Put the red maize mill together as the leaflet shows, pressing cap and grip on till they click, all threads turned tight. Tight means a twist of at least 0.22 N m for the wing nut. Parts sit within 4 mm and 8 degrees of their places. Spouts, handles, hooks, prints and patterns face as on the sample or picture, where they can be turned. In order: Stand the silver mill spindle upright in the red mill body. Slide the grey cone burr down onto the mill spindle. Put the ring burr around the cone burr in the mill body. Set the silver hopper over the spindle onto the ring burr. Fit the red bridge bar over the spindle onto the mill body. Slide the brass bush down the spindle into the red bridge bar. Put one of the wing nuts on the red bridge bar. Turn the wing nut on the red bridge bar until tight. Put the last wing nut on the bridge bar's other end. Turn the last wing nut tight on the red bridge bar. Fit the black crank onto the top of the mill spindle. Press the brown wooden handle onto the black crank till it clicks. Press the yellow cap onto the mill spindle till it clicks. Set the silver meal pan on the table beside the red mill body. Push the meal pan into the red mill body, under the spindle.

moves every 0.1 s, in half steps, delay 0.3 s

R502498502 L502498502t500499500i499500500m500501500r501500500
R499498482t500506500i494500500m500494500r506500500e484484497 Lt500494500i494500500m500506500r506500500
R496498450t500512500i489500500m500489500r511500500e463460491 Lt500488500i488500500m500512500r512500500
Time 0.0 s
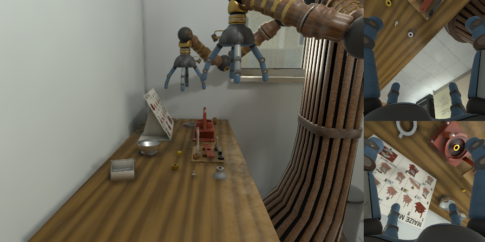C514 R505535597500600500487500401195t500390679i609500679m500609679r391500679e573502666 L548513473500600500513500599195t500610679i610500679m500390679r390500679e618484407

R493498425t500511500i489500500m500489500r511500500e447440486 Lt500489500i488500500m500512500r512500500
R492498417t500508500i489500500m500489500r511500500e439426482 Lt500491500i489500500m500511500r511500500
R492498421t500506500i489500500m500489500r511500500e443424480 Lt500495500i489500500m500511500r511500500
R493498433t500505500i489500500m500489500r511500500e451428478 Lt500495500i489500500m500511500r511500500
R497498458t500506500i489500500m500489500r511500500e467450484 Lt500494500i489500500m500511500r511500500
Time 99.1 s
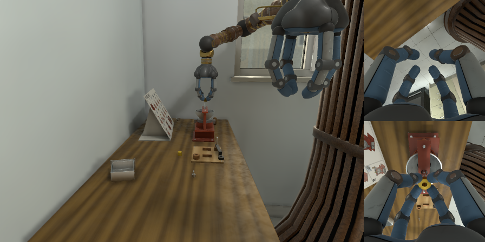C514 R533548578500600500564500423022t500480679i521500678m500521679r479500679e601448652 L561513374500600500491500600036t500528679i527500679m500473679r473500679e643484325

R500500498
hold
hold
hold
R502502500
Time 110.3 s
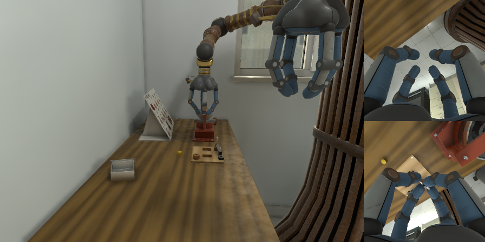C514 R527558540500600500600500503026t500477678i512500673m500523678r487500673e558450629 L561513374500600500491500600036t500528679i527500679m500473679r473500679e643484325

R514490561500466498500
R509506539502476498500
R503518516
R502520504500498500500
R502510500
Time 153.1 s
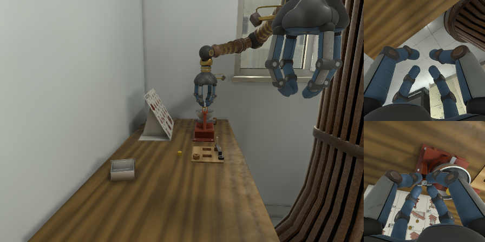C514 R534559595500600500448500415020t500480679i518500679m500520679r480500679e619466652 L561513374500600500491500600036t500528679i527500679m500473679r473500679e643484325

Rt500505500i496500500m500500499r499500500
Rt500501499i497501498m500497498r503500498
R502500502500520500500t500512492i479501486m500479487r522499487
R502500500500558500500t500521485i466500475m501466477r535499477
R502500500500584500500t500521486i466501474m501467477r534498476
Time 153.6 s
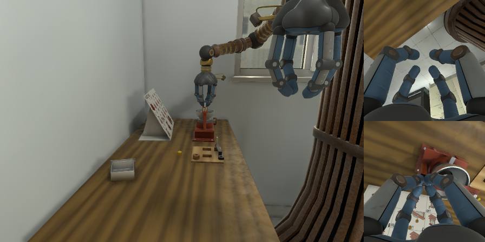C514 R534559595500600500448500415009t500487680i513499681m500516679r483501680e619466652 L561513374500600500491500600036t500528679i527500679m500473679r473500679e643484325

R502498502500590500500t500521485i463504470m500466474r535496473e517552481
R504498502500592500500t500523483i459506466m498464471r538493470
R504500502502592500500t500525480i456507462m498462467r540492467
R504500500502592500500t500523483i460504467m497465471r537495470
R504498500500592500500t500525480i456505462m497462467r539495466e514556471
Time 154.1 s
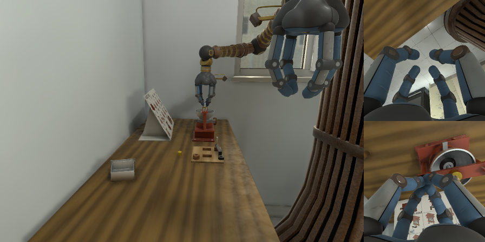C514 R534559595500600499408500462000t500491676i511496679m503509676r488505677e623476649 L561513374500600500491500600036t500528679i527500679m500473679r473500679e643484325

R506498500500572500500t500523482i457506463
R504498500500536498500r537492468
Rm493462467
hold
Rr535491469
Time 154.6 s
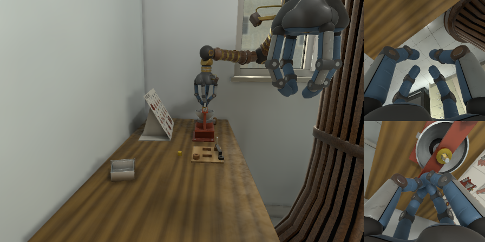C514 R534559595499600500406499535000t500493675i510491678m507509676r493509675e628490642 L561513374500600500491500600036t500528679i527500679m500473679r473500679e643484325

R504498498500516500500e493486508
R504498498500546500500e491480511
R504498498500566500500r534490470e489480511
R504498498498574500500r534490470e494502498
R502500498498576500500m490463468e496506496
R500500498498576500500r528489475e496506498
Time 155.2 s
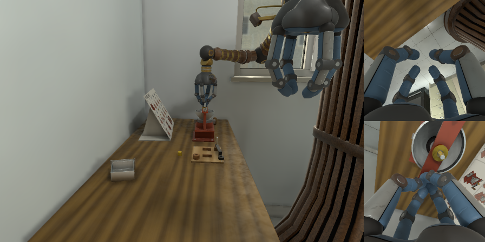C514 R534559595499600501417499556000t500493675i510489678m508508676r494510674e627488643 L561513374500600500491500600036t500528679i527500679m500473679r473500679e643484325

R500500498500558500500m485467471r524489478
R498500500500528500500t500522483i458514465m482472477r521489481
Rt500519486i460516468m482475480r518489484
Rt500520485i459516467m482475480r519489483
Rt500521483i458516465m482474478r520488482
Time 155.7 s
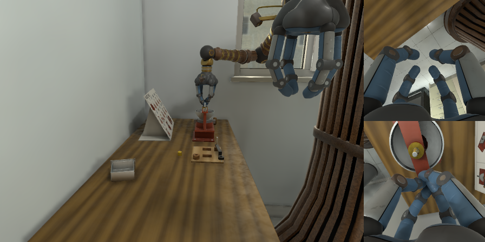C514 R535559595500600500461500592000t500494674i511484678m518500670r504511668e628490642 L562513374500600500491500600036t500528679i527500679m500473679r473500679e643484325

R496500502502516500500i457516463m482472476r521488481e491486507
R496500502502542502500t500523482i456516462r521487480e491484507
R496500502502560502500e498502498
R496500504502566502500t500522483e496498502
R498498506502568502500i458517463m481475479r519485482e498504498
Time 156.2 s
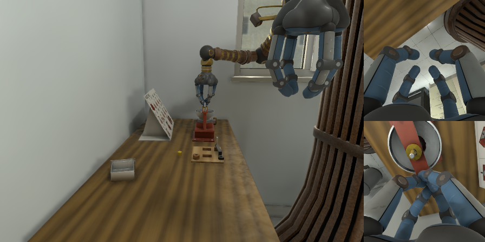C514 R535559594501600499469501595000t500493675i511484678m519500670r505513667e627489642 L561513374500600500491500600036t500528679i527500679m500473679r473500679e643484325

R497498508502568502500i458518464m481477480
R497498508502554502500
R499498510504528500500
Rt500520484
hold
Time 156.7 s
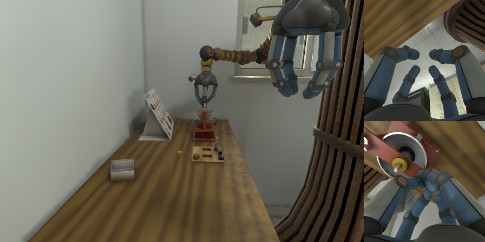C514 R535559593500600499531501595000t500495674i509482677m520496667r507516665e628494640 L561513374500600500491500600036t500528679i527500679m500473679r473500679e643484325

hold
R499496512502488502500t500517487i461514468m485480484r514489487
R501494512504474502500t500502496i480513484m486497497r497489499e493472516
R499492510504470500500t500481504i508512498m487523508r473490510e489468519
R499488510502472500500t500480504i521513502m487534512r465491513e487472515
